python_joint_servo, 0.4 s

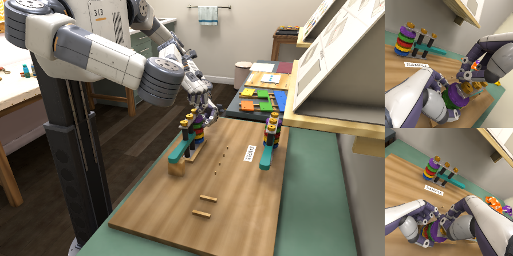R joints 68 -7 -97 106 38 -115 125, 372 115 161, 0 0 -100, 95 -31 0, 0, tips 34 52 115, 22 51 122, 6 53 121, -10 42 56, -22 41 51. L joints 3 60 -46 108 148 -24 -35, 372 121 103, -23 -91 -34, -97 25 0, 34, tips 15 -11 124, 16 -74 125, 6 -45 63, -10 -43 56, -22 -42 51. Torso joints 799. Base. Camera 687 -747 567, -32 83 -46, 93 36 -1
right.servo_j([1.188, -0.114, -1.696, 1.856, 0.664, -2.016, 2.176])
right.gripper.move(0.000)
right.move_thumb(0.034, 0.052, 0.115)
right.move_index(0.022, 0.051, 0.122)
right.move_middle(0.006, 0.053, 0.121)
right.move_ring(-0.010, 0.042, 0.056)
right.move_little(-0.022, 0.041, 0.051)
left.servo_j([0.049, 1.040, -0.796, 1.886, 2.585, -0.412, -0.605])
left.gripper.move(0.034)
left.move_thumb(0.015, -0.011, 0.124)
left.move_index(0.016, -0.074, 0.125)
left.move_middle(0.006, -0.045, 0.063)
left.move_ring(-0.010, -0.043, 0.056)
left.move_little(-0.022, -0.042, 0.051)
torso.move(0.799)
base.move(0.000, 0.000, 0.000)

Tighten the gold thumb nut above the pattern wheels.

right.servo_j([1.189, -0.113, -1.696, 1.860, 0.666, -2.012, 2.172])
right.gripper.move(0.031)
right.move_thumb(0.018, 0.026, 0.125)
right.move_index(0.024, 0.069, 0.126)
right.move_middle(0.006, 0.077, 0.127)
right.move_ring(-0.010, 0.040, 0.066)
right.move_little(-0.021, 0.039, 0.060)
left.servo_j([0.054, 1.039, -0.799, 1.883, 2.583, -0.409, -0.600])
left.gripper.move(0.018)
left.move_thumb(0.017, -0.035, 0.121)
left.move_index(0.017, -0.060, 0.122)
left.move_little(-0.021, -0.042, 0.052)
